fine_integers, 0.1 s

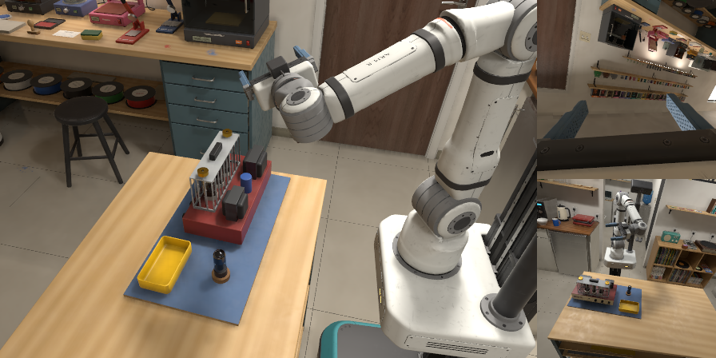R 470 -67 1335, 37 -92 -8, 86 38 -35, 110. Base. Camera 378 708 1698, 9 -76 -65, -99 -13 2
47024,-6654,133532,7209,16308,-11508,11000,0,0,0

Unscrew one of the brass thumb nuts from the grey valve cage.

46568,-6052,133750,7165,16241,-11499,11000,712,221,-521
